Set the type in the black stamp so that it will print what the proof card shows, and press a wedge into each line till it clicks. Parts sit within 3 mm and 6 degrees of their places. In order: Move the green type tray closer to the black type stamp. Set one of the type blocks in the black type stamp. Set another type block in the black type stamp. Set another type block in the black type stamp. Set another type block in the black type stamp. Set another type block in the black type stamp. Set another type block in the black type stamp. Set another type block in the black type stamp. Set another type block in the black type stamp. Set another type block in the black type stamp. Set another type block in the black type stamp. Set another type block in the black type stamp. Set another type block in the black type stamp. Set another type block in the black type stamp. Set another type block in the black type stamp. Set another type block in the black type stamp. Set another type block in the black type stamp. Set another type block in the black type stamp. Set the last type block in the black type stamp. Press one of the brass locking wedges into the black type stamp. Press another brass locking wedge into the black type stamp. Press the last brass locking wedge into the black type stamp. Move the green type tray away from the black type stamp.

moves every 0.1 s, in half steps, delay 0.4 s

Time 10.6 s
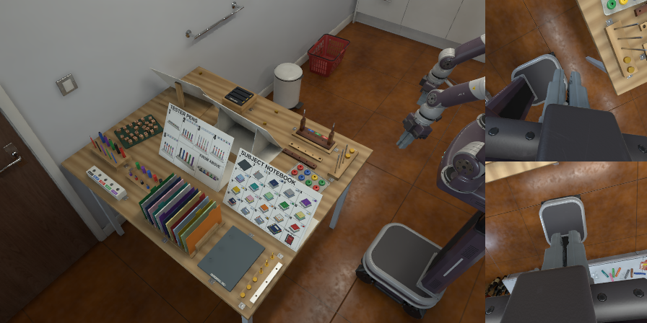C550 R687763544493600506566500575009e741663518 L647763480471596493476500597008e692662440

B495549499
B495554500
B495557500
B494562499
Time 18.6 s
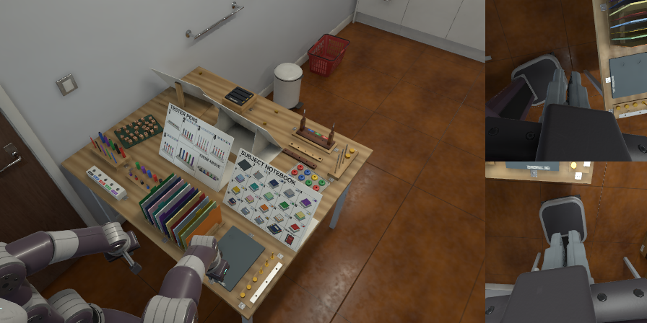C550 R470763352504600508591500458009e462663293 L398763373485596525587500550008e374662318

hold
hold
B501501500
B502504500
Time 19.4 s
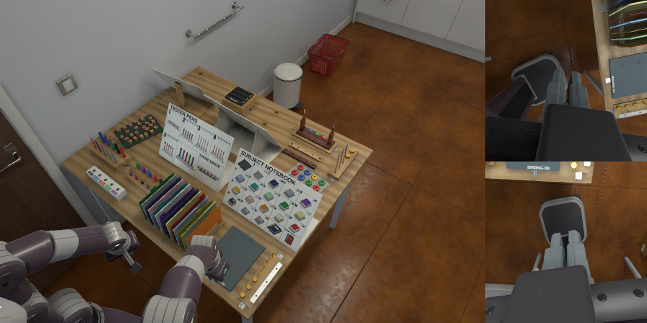C550 R470763352504600508590500457009e462663293 L398763373485596525587500550008e374662318

B516529498
B518534498
B521538497
B523542497
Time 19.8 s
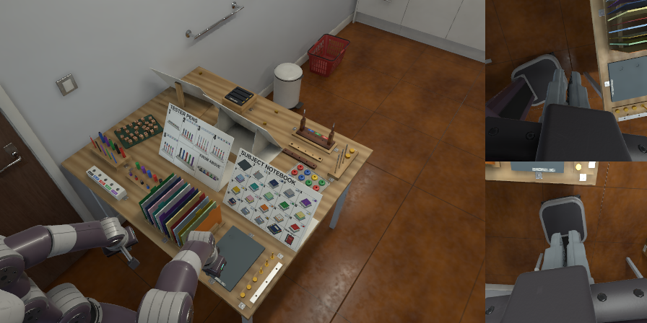C550 R467763357504600508590500457009e458663298 L395762378485595526587500549008e370662323

B525546497
B528551496
B529554496
B531556496
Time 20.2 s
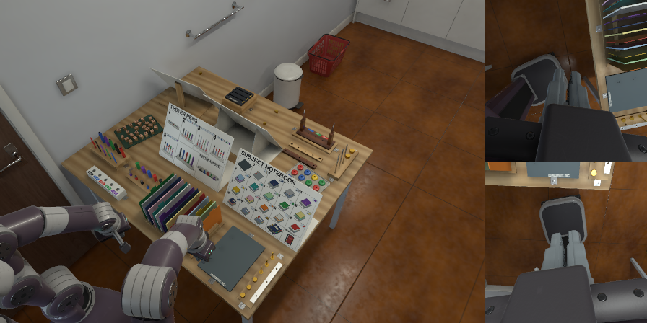C550 R459763369504600508590500456009e449663310 L386763391485596526587500549008e361662336

B533559496
B534562495
B534563495
B536566495
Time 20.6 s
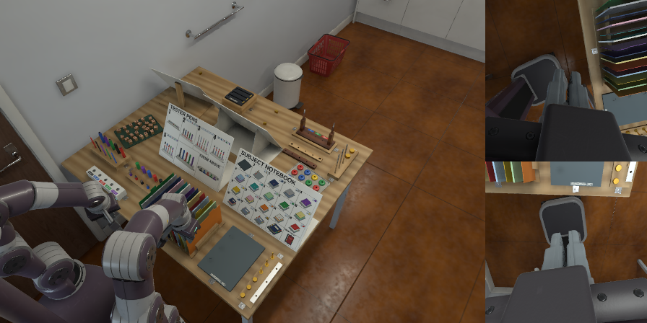C550 R446763387504600508590500455009e436663329 L374763410486596526588500548008e348662356

B536566495
B537569495
B537568495
B538569495
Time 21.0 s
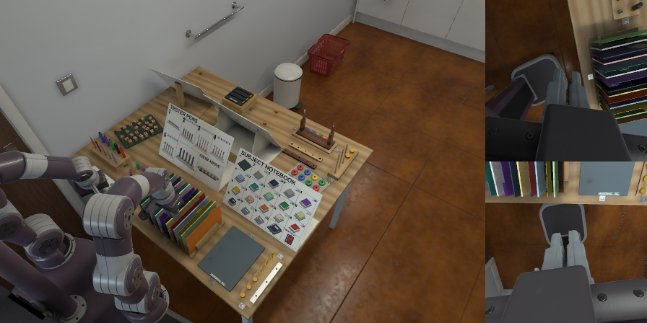C550 R430763411504600508589500454009e419663352 L359763434486596526588500547008e332662380

B538568495
B537568495
B536566495
B536566495
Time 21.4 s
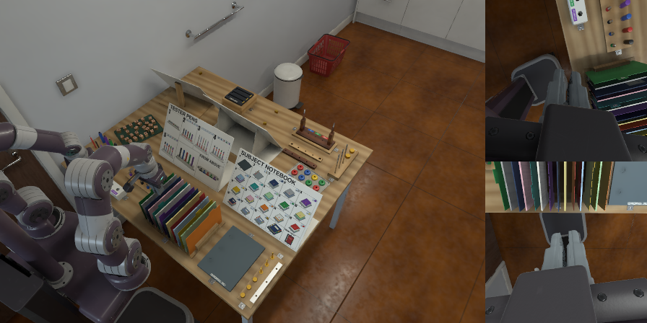C550 R413763436504600508588500453009e402663378 L342763461487596526589500546008e315662407

B534562495
B533561496
B532559496
B531556496
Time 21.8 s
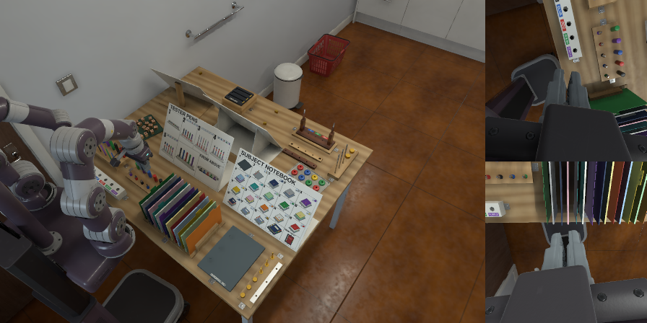C550 R397763463504600508588500452009e384663404 L326763488487596526590500544008e298662435

B529553496
B527549496
B525546496
B523542497
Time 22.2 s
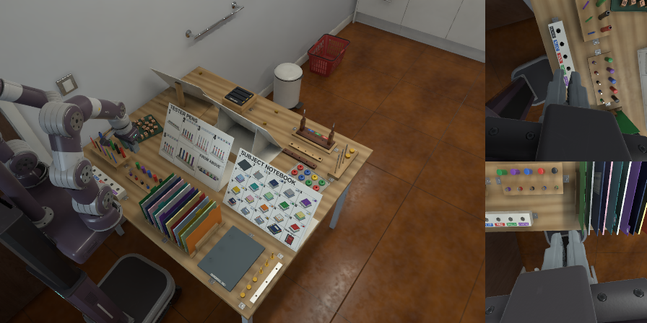C550 R382763487504600507587500451009e369663428 L311763513487596526590500543008e283662460

B520537498
B518533498
B516529498
B513524498
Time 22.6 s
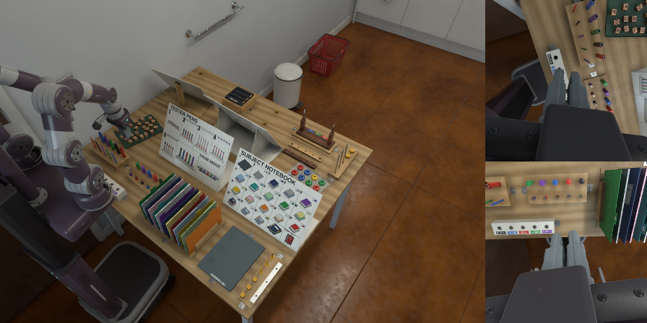C550 R370763506505600507586500450009e356663448 L300763533488596526591500542008e271662481

B510519498
B507513499
B505508500
hold
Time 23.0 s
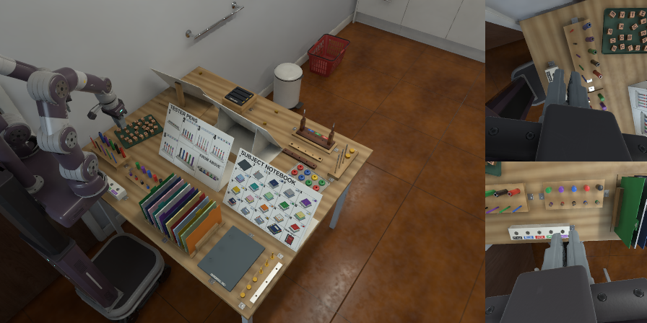C550 R362763520505600507586500449009e348663461 L292763547488596527591500541008e263662495

hold
hold
hold
hold
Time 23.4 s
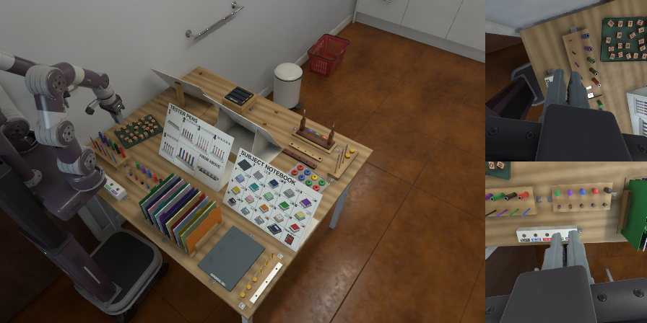C550 R358763526505600507586500449009e345663467 L289763553488596527591500541008e259662501

hold
R497502512500502500500 L504500511497506501500
R493512525499506502500 L514508524495514502500
R491546546499510502500 L525536546491526505500
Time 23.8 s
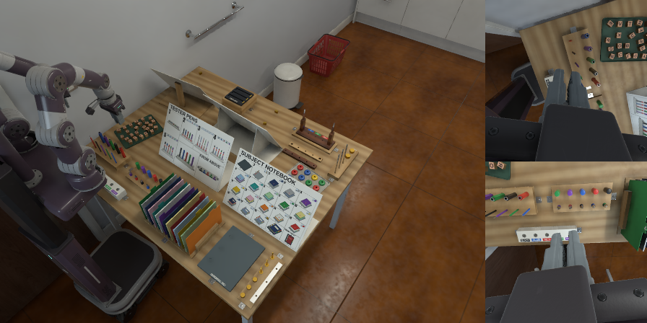C550 R359763525505600507586500449009e345663467 L289763553488596527591500541008e259662501

R487580564499512502500 L534568566489536506500
R486600577497514503500 L539588576489544506500e584530616
R481604581498516504500 L540592579489546506500e578542620
R480606579498518504500 L540592579489546504500e571556617
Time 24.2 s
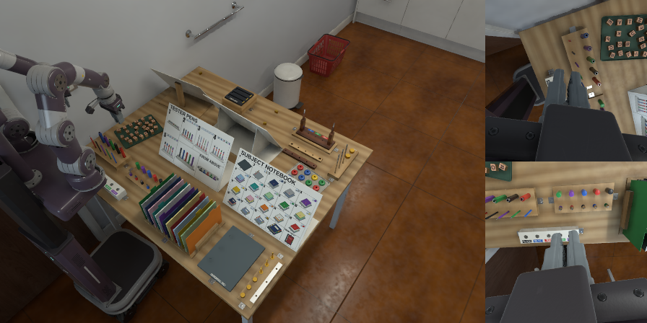C550 R358763527505600507585500448009e345664470 L289763554488596526592501539008e261662503

R480602574501516503500 L539590574489546504500e559568609
R481600573501516503500 L538588572490546502500e551576601
R480602574501516503500 L539590574490548502500e544582598
R479604576501516503500 L541590575489548500500e538590591
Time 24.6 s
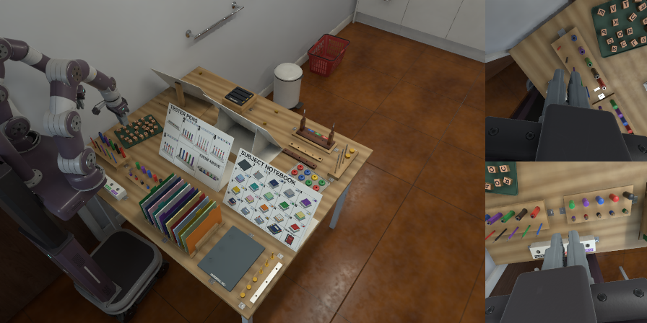C550 R356780540503600504580500440009e347674493 L296777568490597520599508513008e278667525

R481604577501516503500 L542592578489548500500e533598584
R481604577501516503500 L540590577492548499500e529602574
R483602573501516503500 L541588575493548497500e525608568
R483600563501514503500 L540588572493546497500
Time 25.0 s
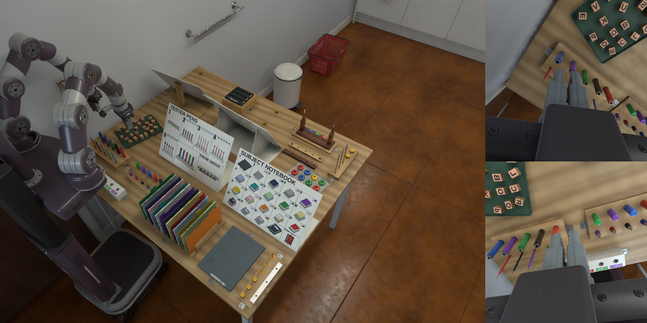C550 R351804558502600502571500430009e346692514 L306799585493599513596510475008e290683547

R485594548502510501500 L540590572493546497500
R492576529502506501500 L536590566495542498500
R497554512 L532586556495536496500
R501528503 L520568533499522497500
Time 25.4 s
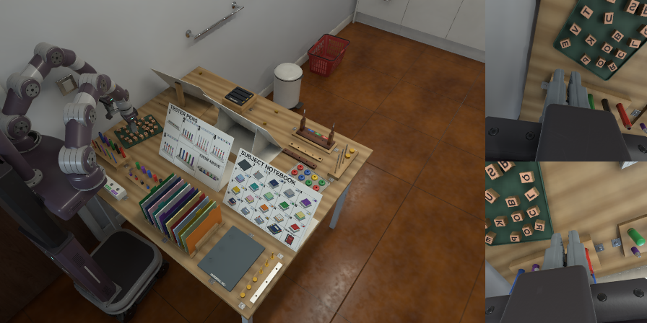C550 R348826574501600500563499422009e345717528 L314818602496600506583506444008e296704563

L510550513502510496500
L504526502
L501508498503502499500
hold
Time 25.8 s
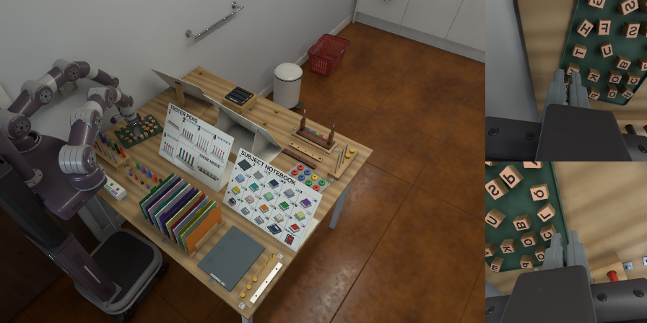C550 R346843582500600499559499419009e344736532 L322837616499600499563500422008e298731572

hold
hold
hold
hold
